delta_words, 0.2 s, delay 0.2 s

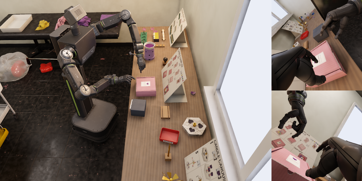R -84 1188 1315, 81 59 2, 59 -80 -8, 37, tips 13 5 105, 13 73 106, 5 36 63, -8 34 55, -18 33 50. L -11 1168 1432, 1 100 0, -20 0 98, 25, tips 12 -13 104, 13 -66 105, 5 -37 62, -8 -34 55, -18 -33 50. Base. Camera 1316, -3 70 71, 100 4 0

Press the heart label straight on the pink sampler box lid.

R right 0 close 1t500500500i500500500m500500499r500500500l500500500 L left 12 up 23 away 52 tipaway 0 open 1t499501500i501500500m500500500r500500500l500500500 B500500500
